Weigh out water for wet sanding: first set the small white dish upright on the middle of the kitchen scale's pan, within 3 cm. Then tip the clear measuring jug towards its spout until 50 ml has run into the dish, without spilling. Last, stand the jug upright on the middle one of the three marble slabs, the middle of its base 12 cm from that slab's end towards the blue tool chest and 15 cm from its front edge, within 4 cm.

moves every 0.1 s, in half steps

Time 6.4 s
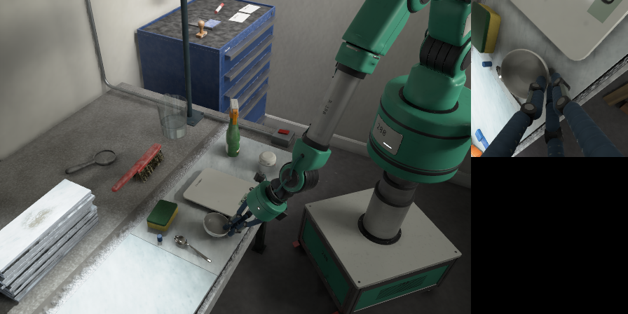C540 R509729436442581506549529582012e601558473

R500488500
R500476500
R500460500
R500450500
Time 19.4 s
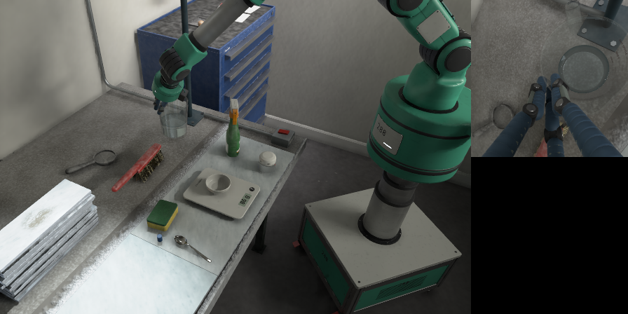C540 R438700553469585543574493567009e560557529

R492498481503534500500
R495498481503534500500
R495496481503534500500
R493498482502530499500
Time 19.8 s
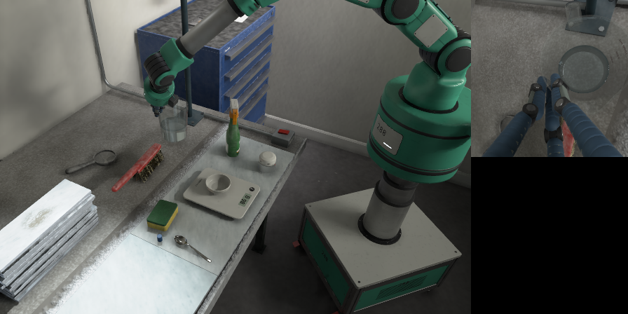C540 R437701549481585550588492546009e555565524

R495496484501528502500
R497498487501522502500
R498498491502516499500
R498502491502512499500
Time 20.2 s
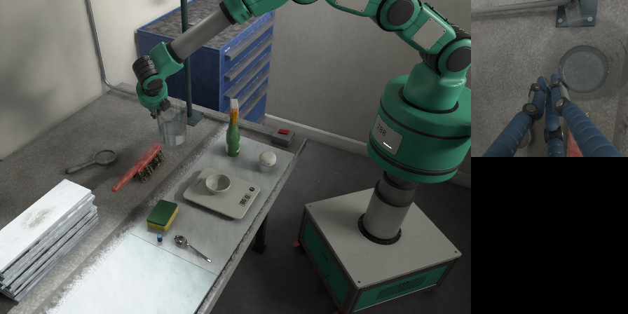C540 R436701547489584552594493532009e552572522

R498508494502510499500
R500512497502506499500
R500514500500502500529
R500508500
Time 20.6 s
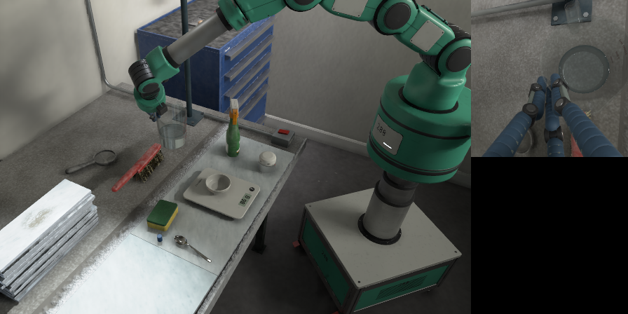C540 R435704546492584553596493526009e550576521

R502500499
hold
hold
hold
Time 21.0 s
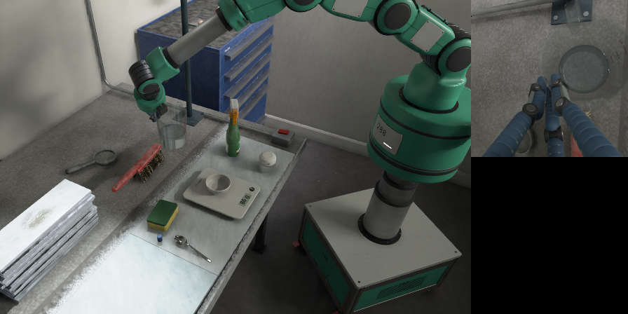C540 R435704546492584553596493526009e550576521

hold
hold
hold
hold
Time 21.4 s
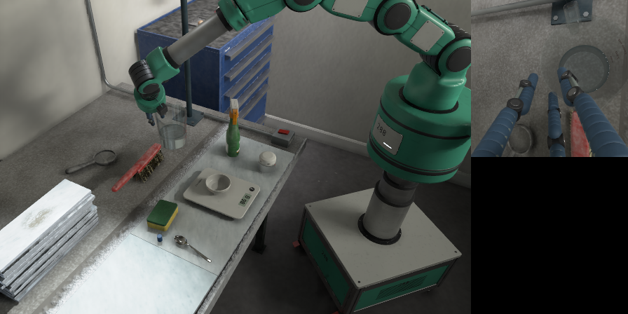C540 R435704546492584553596493526038e550576521

hold
hold
R501490494
R503478487
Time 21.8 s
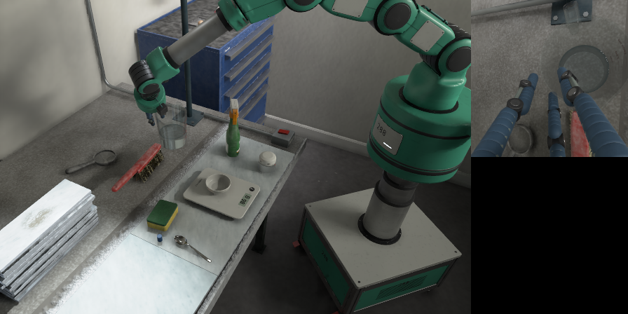C540 R436704545492584553596492526038e550576521

R504460476
R507448471498500501500
R519442482496498508500
R535444505494494515500
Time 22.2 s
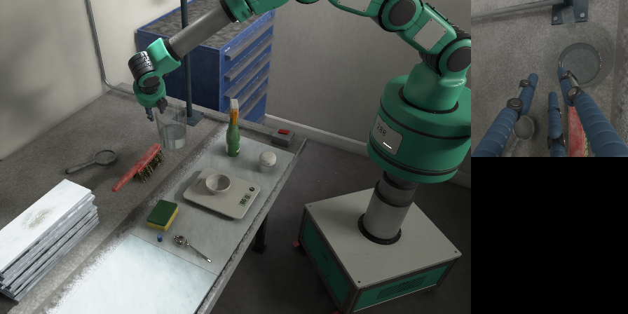C540 R436696541491585553596494527038e554567519

R545458533491492523500
R549474550489490527500
R554490559486490527500
R558490561482488528500
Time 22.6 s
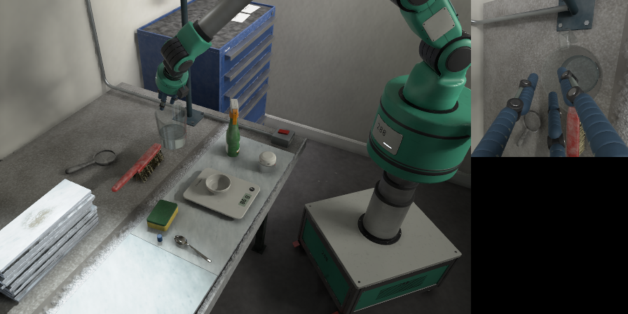C540 R447688550470584545593515533038e568545527

R558494561479488528500
R558496558476488525500
R549498548480488519500
R539498538481490515500
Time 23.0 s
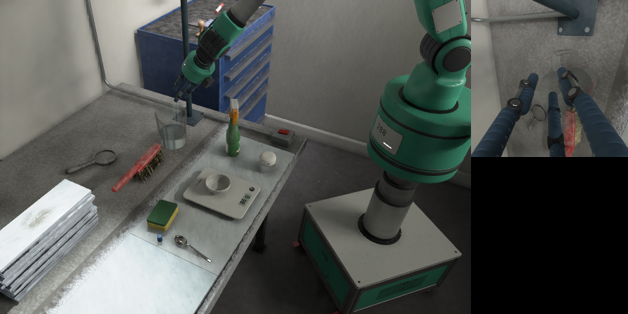C540 R458687560453583531586535537038e582533539

R531500532485492513500
R528502531485494510500
R527500527486494509500e531496532
R523500522488494507500
